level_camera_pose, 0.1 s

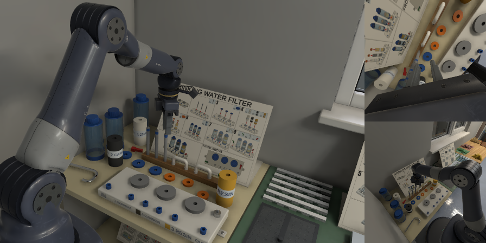R -24 508 937, 0 100 -1, 26 -1 -97, 28. Base. Camera 686, 3 45 89, 100 -6 0
R494627484500600499526499403028 B500500500

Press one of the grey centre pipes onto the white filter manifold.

R493629491500600499518499402028
